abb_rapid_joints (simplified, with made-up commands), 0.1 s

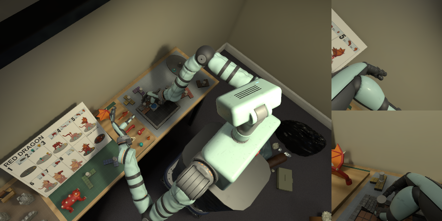R joints 108 19 -138 95 161 46 12, 521 38 43, 7 64 -76, 100 -9 2, 14, tips 13 21 104, 13 58 106, 5 36 60. L joints 5 39 0 125 67 -25 86, 479 208 266, 37 -92 12, -93 -36 2, 81, tips 13 10 103, 18 -89 104, 3 -89 105. Torso joints 255. Base. Camera 88 426 1265, 24 -33 -91, -72 -69 6
T_ROB_R: MoveAbsJ [107.6,18.8,-138.0,95.2,161.1,46.2,12.0], v10, fine, tool0;
T_ROB_R: g_MoveTo 13.7;
T_ROB_R: Set_thumb [12.9,20.9,103.9];
T_ROB_R: Set_index [13.3,57.9,105.7];
T_ROB_R: Set_middle [5.3,36.5,60.3];
T_ROB_L: MoveAbsJ [5.0,38.7,-0.2,125.4,66.8,-24.9,86.1], v10, fine, tool0;
T_ROB_L: g_MoveTo 80.6;
T_ROB_L: Set_thumb [12.7,10.3,103.3];
T_ROB_L: Set_index [17.8,-89.0,104.3];
T_ROB_L: Set_middle [3.4,-89.5,105.3];
Set_torso [255.1];
Set_base [0.0,0.0,0.0];

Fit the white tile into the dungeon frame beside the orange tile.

T_ROB_R: MoveAbsJ [110.5,21.2,-137.9,98.7,161.6,45.9,11.8], v150, fine, tool0;
T_ROB_R: g_MoveTo 12.5;
T_ROB_R: Set_thumb [12.9,21.3,104.4];
T_ROB_R: Set_index [13.3,57.4,106.0];
T_ROB_R: Set_middle [5.3,36.5,62.2];
